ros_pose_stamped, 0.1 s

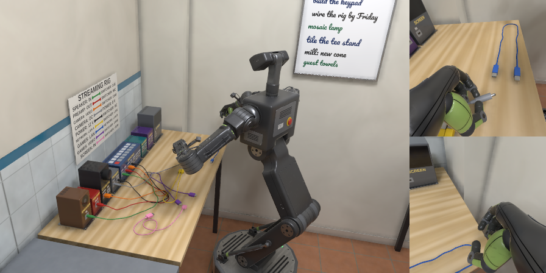R 469 -208 957, 13 46 -88, 95 -31 -2, 11, tips 17 29 106, 17 65 108, 6 44 74, -10 41 66, -21 39 59. L 360 184 836, -25 -40 -88, -83 56 -1, 0, tips 18 -34 106, 19 -55 108, 7 -44 63, -10 -41 56, -22 -41 51. Base. Camera -832 1526 1826, 58 -70 -42, -76 -65 4
right_pose: {position: {x: 0.4694, y: -0.2077, z: 0.9575}, orientation: {x: -0.787, y: -0.567, z: -0.193, w: 0.150}}
right_gripper: {position: 0.0108}
right_thumb: {thumb_x: 0.0170, thumb_y: 0.0287, thumb_z: 0.1060}
right_index: {index_x: 0.0174, index_y: 0.0654, index_z: 0.1076}
right_middle: {middle_x: 0.0061, middle_y: 0.0436, middle_z: 0.0738}
right_ring: {ring_x: -0.0098, ring_y: 0.0405, ring_z: 0.0664}
right_little: {little_x: -0.0210, little_y: 0.0394, little_z: 0.0594}
left_pose: {position: {x: 0.3605, y: 0.1845, z: 0.8357}, orientation: {x: 0.456, y: -0.856, z: 0.118, w: 0.211}}
left_gripper: {position: 0.0003}
left_thumb: {thumb_x: 0.0180, thumb_y: -0.0343, thumb_z: 0.1062}
left_index: {index_x: 0.0188, index_y: -0.0550, index_z: 0.1080}
left_middle: {middle_x: 0.0066, middle_y: -0.0443, middle_z: 0.0632}
left_ring: {ring_x: -0.0098, ring_y: -0.0414, ring_z: 0.0561}
left_little: {little_x: -0.0217, little_y: -0.0409, little_z: 0.0512}
base: {forward: 0.0000, left: 0.0000, turn_left: 0.000}

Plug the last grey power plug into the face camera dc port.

right_pose: {position: {x: 0.4696, y: -0.2077, z: 0.9573}, orientation: {x: -0.787, y: -0.567, z: -0.193, w: 0.150}}
right_gripper: {position: 0.0113}
right_thumb: {thumb_x: 0.0170, thumb_y: 0.0286, thumb_z: 0.1060}
right_index: {index_x: 0.0172, index_y: 0.0657, index_z: 0.1075}
right_middle: {middle_x: 0.0063, middle_y: 0.0438, middle_z: 0.0740}
right_ring: {ring_x: -0.0098, ring_y: 0.0405, ring_z: 0.0665}
right_little: {little_x: -0.0216, little_y: 0.0395, little_z: 0.0598}
left_pose: {position: {x: 0.3648, y: 0.1994, z: 0.8557}, orientation: {x: 0.503, y: -0.829, z: 0.134, w: 0.202}}
left_gripper: {position: 0.0000}
left_thumb: {thumb_x: 0.0181, thumb_y: -0.0414, thumb_z: 0.1021}
left_index: {index_x: 0.0200, index_y: -0.0460, index_z: 0.1029}
left_middle: {middle_x: 0.0066, middle_y: -0.0445, middle_z: 0.0626}
left_ring: {ring_x: -0.0098, ring_y: -0.0434, ring_z: 0.0551}
left_little: {little_x: -0.0214, little_y: -0.0409, little_z: 0.0511}
base: {forward: -0.0001, left: 0.0002, turn_left: 0.000}
